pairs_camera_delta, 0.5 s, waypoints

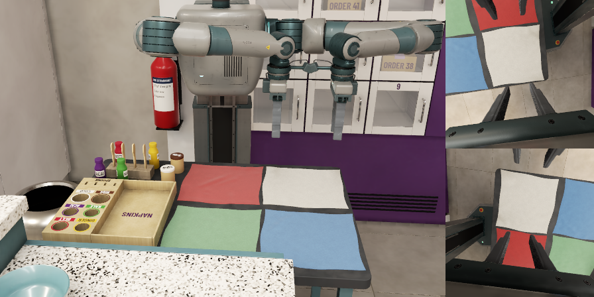R 164 -57 1446, 0 91 42, -11 42 -90, 50. L 344 -50 1426, 1 91 42, 11 -41 90, 52. Base. Camera 731, -1 -91 -41

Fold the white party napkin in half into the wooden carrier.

R: position x=+5 y=+109 z=+34 rotation rx=-0.5 ry=+0.1 rz=-0.2 | L: position x=+4 y=+109 z=+35 rotation rx=-0.3 ry=+0.0 rz=+0.1 | base forward=+0 left=+0 turn_left=+0.0
